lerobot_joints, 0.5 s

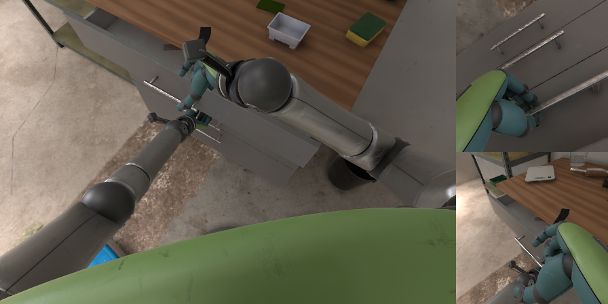R joints 27 27 -45 135 16 -82 89, 442 2 1010, 13 65 -75, 98 -20 0, 47, tips 15 4 124, 15 89 124, 6 44 74, -10 41 66, -22 39 59. L joints 33 -4 -48 29 61 -8 140, 649 -44 652, 80 -59 -3, 2 -2 100, 2, tips 16 -37 124, 22 -55 126, 4 -54 125, -13 -54 122, -28 -56 111. Camera 107 -14 1427, 39 -9 -92, -23 -97 0
{"right_j1.pos": 27.3, "right_j2.pos": 27.0, "right_j3.pos": -45.3, "right_j4.pos": 134.7, "right_j5.pos": 16.2, "right_j6.pos": -81.9, "right_j7.pos": 89.1, "right_grip.pos": 49, "right_thumb_x.pos": 15.0, "right_thumb_y.pos": 4.4, "right_thumb_z.pos": 123.6, "right_index_x.pos": 15.4, "right_index_y.pos": 89.3, "right_index_z.pos": 123.7, "right_middle_x.pos": 6.2, "right_middle_y.pos": 43.8, "right_middle_z.pos": 73.9, "right_ring_x.pos": -9.8, "right_ring_y.pos": 40.6, "right_ring_z.pos": 65.8, "right_little_x.pos": -21.6, "right_little_y.pos": 39.1, "right_little_z.pos": 59.1, "left_j1.pos": 32.5, "left_j2.pos": -4.0, "left_j3.pos": -47.7, "left_j4.pos": 29.5, "left_j5.pos": 61.3, "left_j6.pos": -8.4, "left_j7.pos": 139.8, "left_grip.pos": 2, "left_thumb_x.pos": 15.6, "left_thumb_y.pos": -36.8, "left_thumb_z.pos": 124.2, "left_index_x.pos": 22.3, "left_index_y.pos": -54.6, "left_index_z.pos": 125.8, "left_middle_x.pos": 4.3, "left_middle_y.pos": -53.7, "left_middle_z.pos": 125.3, "left_ring_x.pos": -12.8, "left_ring_y.pos": -53.8, "left_ring_z.pos": 122.3, "left_little_x.pos": -27.7, "left_little_y.pos": -55.9, "left_little_z.pos": 110.6}

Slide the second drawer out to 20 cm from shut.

{"right_j1.pos": 27.3, "right_j2.pos": 26.9, "right_j3.pos": -45.3, "right_j4.pos": 134.7, "right_j5.pos": 16.2, "right_j6.pos": -81.9, "right_j7.pos": 89.1, "right_grip.pos": 50, "right_thumb_x.pos": 15.8, "right_thumb_y.pos": 4.4, "right_thumb_z.pos": 123.6, "right_index_x.pos": 15.6, "right_index_y.pos": 89.4, "right_index_z.pos": 124.2, "right_middle_x.pos": 6.2, "right_middle_y.pos": 43.8, "right_middle_z.pos": 74.0, "right_ring_x.pos": -9.6, "right_ring_y.pos": 40.6, "right_ring_z.pos": 65.1, "right_little_x.pos": -21.4, "right_little_y.pos": 39.1, "right_little_z.pos": 59.1, "left_j1.pos": 20.2, "left_j2.pos": 2.9, "left_j3.pos": -36.8, "left_j4.pos": 49.7, "left_j5.pos": 40.8, "left_j6.pos": -16.0, "left_j7.pos": 150.2, "left_grip.pos": 0, "left_thumb_x.pos": 19.6, "left_thumb_y.pos": -74.2, "left_thumb_z.pos": 104.9, "left_index_x.pos": 19.7, "left_index_y.pos": -32.5, "left_index_z.pos": 114.7, "left_middle_x.pos": 4.6, "left_middle_y.pos": -43.3, "left_middle_z.pos": 120.3, "left_ring_x.pos": -11.8, "left_ring_y.pos": -48.2, "left_ring_z.pos": 120.0, "left_little_x.pos": -26.8, "left_little_y.pos": -49.7, "left_little_z.pos": 108.4}
